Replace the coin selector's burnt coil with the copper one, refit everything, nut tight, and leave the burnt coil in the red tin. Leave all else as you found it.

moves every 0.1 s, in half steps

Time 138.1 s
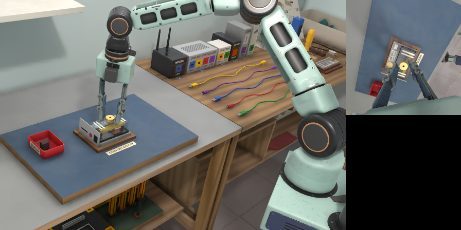C530 R483661518500600500600500495035e567566516

R500500500500390500500
R499500498499390498500e503526531
R498500501502390499500
R498502501502392499500
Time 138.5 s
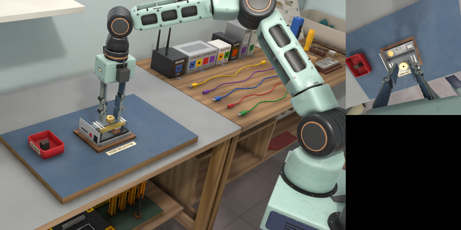C530 R482661518500600500578500563035e568570522

R499500498500392500500
R500500500500400500465e503524525
R500500500500442500500
R500500500500496500500
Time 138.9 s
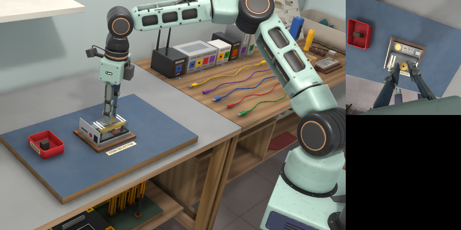C530 R482661518500600500523500597026e568575527

R500500500500550500500
R500500500500588500500
R500500500500604500500
R500500500498608501500e499480479
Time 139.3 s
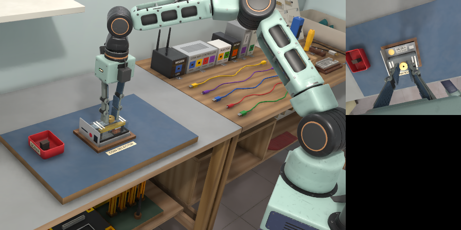C530 R482661518500600500578500563025e568571523

R500502500498610501500
R500502500498608501500
R500502500499608503500
R499502498499606503500
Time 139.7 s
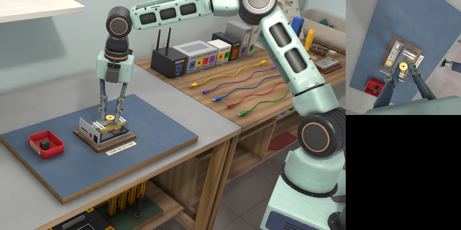C530 R483661518500600500600500496025e567566517

R499502498499608503500e499484479
R500502500499608503500
R500502500499608503500
R500502500501608502500
